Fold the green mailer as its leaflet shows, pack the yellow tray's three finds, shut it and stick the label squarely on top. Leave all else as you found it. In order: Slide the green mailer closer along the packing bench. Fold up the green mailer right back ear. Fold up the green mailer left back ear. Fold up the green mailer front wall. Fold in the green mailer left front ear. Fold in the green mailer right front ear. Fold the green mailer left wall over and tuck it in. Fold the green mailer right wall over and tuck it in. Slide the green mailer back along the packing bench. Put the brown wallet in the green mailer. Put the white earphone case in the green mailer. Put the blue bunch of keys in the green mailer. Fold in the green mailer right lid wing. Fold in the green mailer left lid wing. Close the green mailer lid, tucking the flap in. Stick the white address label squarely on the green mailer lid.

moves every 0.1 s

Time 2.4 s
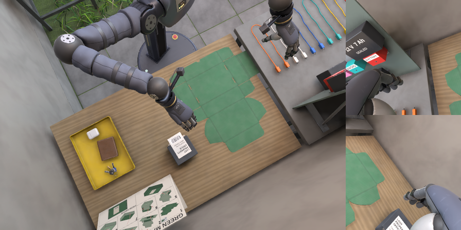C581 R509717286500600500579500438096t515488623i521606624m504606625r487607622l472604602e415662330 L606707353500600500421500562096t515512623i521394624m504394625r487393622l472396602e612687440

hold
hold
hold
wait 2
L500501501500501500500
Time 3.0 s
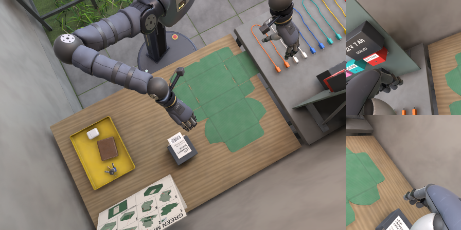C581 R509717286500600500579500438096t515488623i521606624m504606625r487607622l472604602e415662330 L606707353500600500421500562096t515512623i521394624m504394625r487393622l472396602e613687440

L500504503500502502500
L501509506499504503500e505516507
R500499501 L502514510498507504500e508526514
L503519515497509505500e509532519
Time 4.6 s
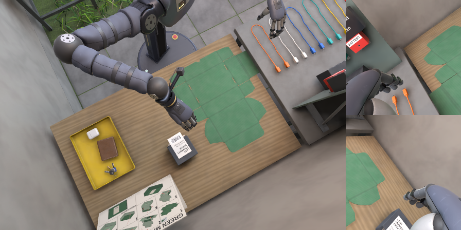C581 R509717286500600500579500438096t515488623i521606624m504606625r487607622l472604602e415662330 L609735394499599484456514589096t515512623i521394624m504394625r487393622l472396602e609731495

L496505520500504494500e490502524
L497504514501503495500e493501516
L498502508501502497500
hold
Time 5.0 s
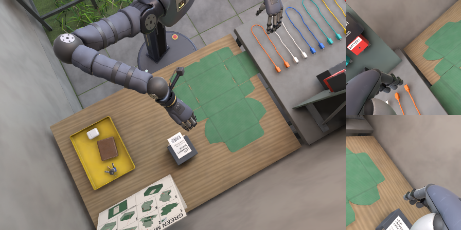C581 R509717286500600500579500438096t515488623i521606624m504606625r487607622l472604602e415661330 L608737402507598484463518591096t515512623i521394624m504394625r487393622l472396602e606731502

hold
L500500500
hold
hold
R500501501
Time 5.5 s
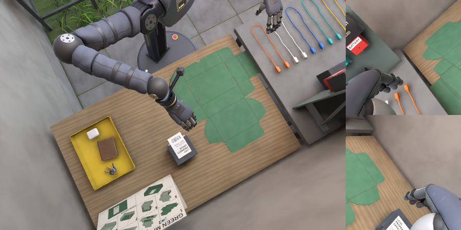C581 R509717286500600500579500438096t515488623i521606624m504606625r487607622l472604602e415661330 L608737402507598484463518591096t515512623i521394624m504394625r487393622l472396602e606731503

R501504502501499500500e499507497
R502509504501498500500e498514493
R503514506502497500500e497521490
R505519508502496500500e498527487
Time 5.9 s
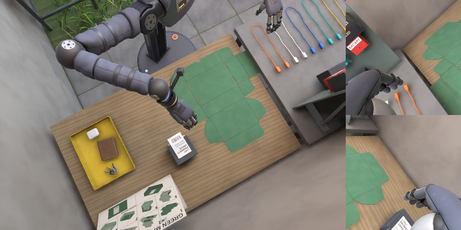C581 R510720288500600502580501440096t515488623i521606624m504606625r487607622l472604602e414667327 L608737402507598484463518591096t515512623i521394624m504394625r487393622l472396602e606731502

R509522511502494500500e499534484
R513524515503493499500e501540482
R517525518502492499500e506545480
R521525521501491499500e509548480
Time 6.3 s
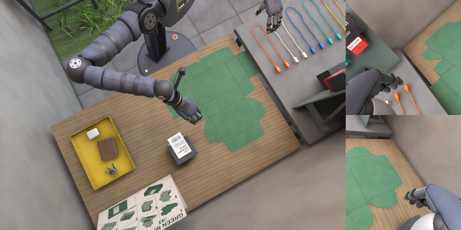C581 R516732295501600505587502450096t515488623i521606624m504606625r487607622l472604602e415683320 L608737402507598484463518591096t515512623i521394624m504394625r487393622l472396602e606732502

R525523525501490498500e515550480
R529519527500489498500e521552480
R532515529499489497500
R534511531498489496500
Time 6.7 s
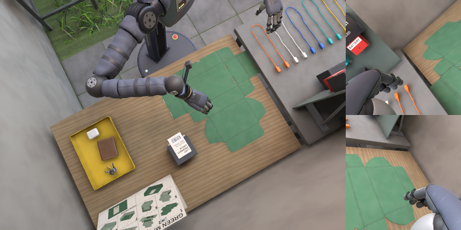C581 R529739307504600505593499464096t515488623i521606624m504606625r487607622l472604602e424705312 L608737402507598484463517591096t515512623i521394624m504394625r487393622l472396602e606731502

R534507532497490495500
R533502532496491495500
R530498530496491495500
R527496528496492495500
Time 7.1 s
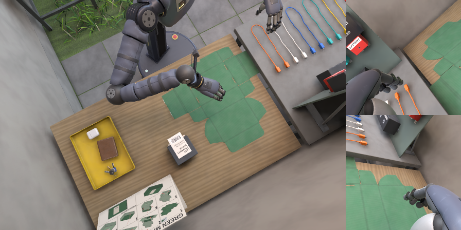C581 R543740320510599501597490478096t515488623i521606624m504606625r487607622l472604602e439721308 L608737402507598484463517591096t515512623i521394624m504394625r487393622l472396602e606731502

R523495525497493495500e530522497
R519494522498495495500e527520499
R514494517498496496500e521515500
R509496511498497497500
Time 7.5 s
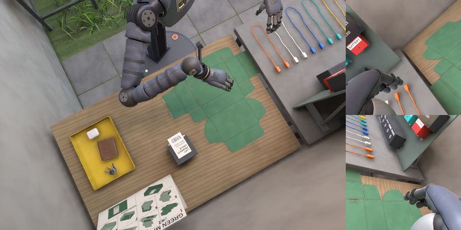C581 R550737328517599498598483485096t515488623i521606624m504606625r487607622l472604602e450730307 L608737402507598484463517591096t515512623i521394624m504394625r487393622l472396602e606732502

R504498506
R501499502
hold
hold
B499500497
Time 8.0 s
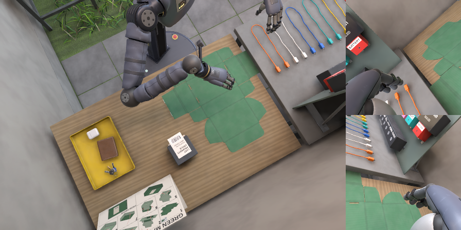C581 R551737329517598497597483486096t515488623i521606624m504606625r487607622l472604602e452730307 L608737402507598484463517591096t515512623i521394624m504394625r487393622l472396602e606732502

B496500487
B490500471
L498499499 B484501455
R497499500 B480501442
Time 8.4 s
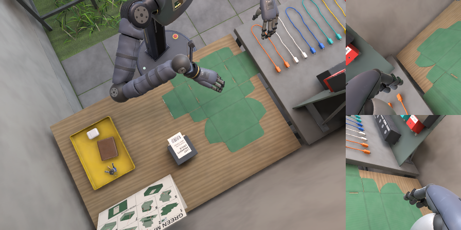C581 R537737326517599496596483477096t515488623i521606624m504606625r487607622l472604602e440730313 L601737393505598483472517594096t515512623i521394624m504394625r487393622l472396602e607732496

R497499500 B478501434
L499500500 B476502430
R500500501 B476502430
B478501437
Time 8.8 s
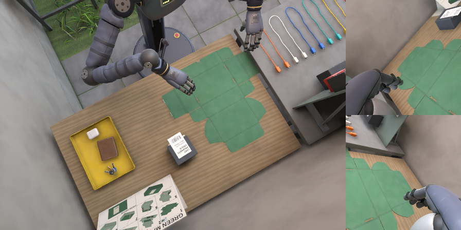C581 R505737326516598492589482458096t515488623i521606624m504606625r487607622l472604602e408730332 L582737378502598483492517598096t515512623i521394624m504394625r487393622l472396602e610732477

B482501449
B486501461
L503501500 B492500476
R502500499
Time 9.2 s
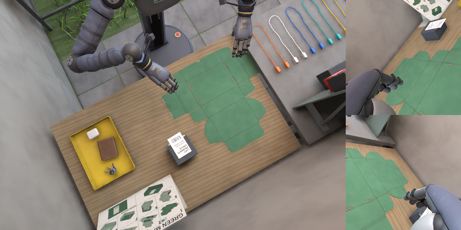C581 R490737328515598491584482449096t515488623i521606624m504606625r487607622l472604602e391730347 L571737372500598482502518598096t515512623i521394624m504394625r487393622l472396602e609732466

R503500499
L502501500
hold
L499499501
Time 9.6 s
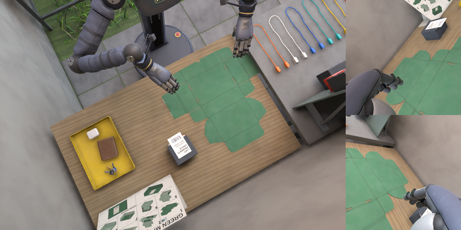C581 R491737328515598491584483449096t515488623i521606624m504606625r487607622l472604602e391730346 L572738372500598483502517598096t515512623i521394624m504394625r487393622l472396602e609732466

hold
hold
hold
R507510491502503502500t500506501i500494501m500493500r500493500l500495503 L511510494502497500500t500494501i500506501m500507500r500507500l500505503
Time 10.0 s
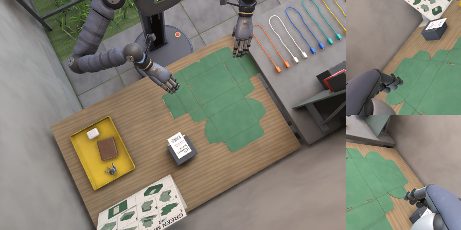C581 R491737327515599491584483449096t515488623i521605624m504606625r487606622l472604602e391730346 L572738372500598483501517598096t515512623i521395624m504394625r488394622l472396602e609732466

R513520483503506504500t500512501i500488501m500488500r500488500l500491505 L522519489505494501500t500489501i500512501m500512500r500512500l500509505
R517525478504507505500t500512501i500486501m500488500r500488500l501491504 L528525485507493502500t500488501i500514501m500512500r500512500l500509504
R518525478504507505500t500512500i500489500m500488500r500488500l501490504 L529525484506492501500t500488500i500511500m500512500r500512500l501510504
R517525478504508504500t500512500i500489500m500488500r500488500l500492503 L527524485506492501500t500488500i500511500m500512500r500512500l501508503
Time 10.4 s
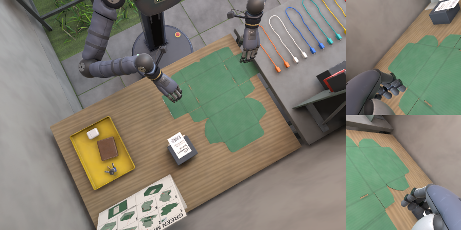C581 R498748319507600496579492440070t515504624i521588626m504590625r488590622l473592608e401735343 L584748366499600492490508599070t515496624i521412626m504410625r488410622l472408608e608734464

R516524479504508504500t500512500i500489500m500488500r500488500l500486502 L526523487506492501500t500488500i500511500m500512500r500512500l500513502
R515524479504507504500t500512500i500489500m500488500r500488500l500487500 L526523487505493500500t500488500i500511500m500512500r500512500l500513501
R516524479503507505500t500511500i500490500m500489500r500489500l500490499 L527524486505493500500t500489500i500510500m500511500r500511500l500510499
R517525479503507505500i500495500m500495500r500495500l500497500 L527524485506492501500t500492500i500505500m500505500r500505500l500502499
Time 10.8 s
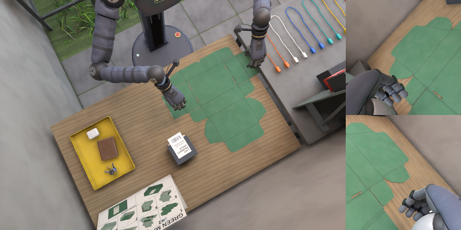C581 R505758310500600502572501431041t515519624i521575626m504575625r488575622l472576609e412739341 L595758361498600500480499598041t515482624i521425626m504425625r488425622l473423609e607736460

R517524479504507504500t500502500i500497500m500496500r500497500l500498500 L527524486506492501500t500498500i500504500m500503500r500503500l500502500
R516524479504508504500i500498500m500499500 L527524486506493501500t500501500
R515525480503507504500t500505499i500495499m500497499 L526524486506493500500t500496499i500504499m500503499l500502500
R513526482502506504500t500502500i500498500m500499500 L523526488505493500500t500498500i500500499m500501500
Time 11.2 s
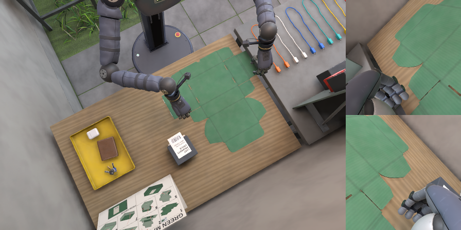C581 R511769301494599508565510424034t515522624i521571625m504572625r488573622l473575609e423742340 L607769355496599509469490595035t515479624i521429625m504428625r488427622l473425609e605738452

R511528485502505503500i500501500 L519529490503495500500i500499500
R508531490502504502500 L514532493502496500500
R505531493501503501500t500499500 L510531495502497500500
R502519497 L505520497
